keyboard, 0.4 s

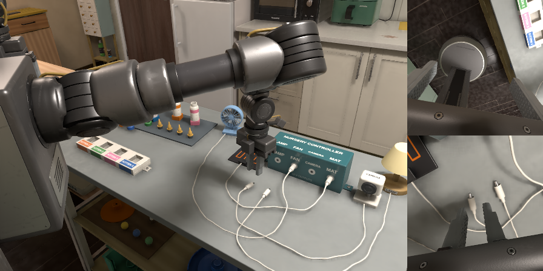R 125 590 770, 0 100 0, 66 0 -75, 24. L -503 300 770, 0 100 0, 96 0 27, 110. Base. Camera 665, -3 52 85, 100 5 0

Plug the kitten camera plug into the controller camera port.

R> a15 f5 s3 e2
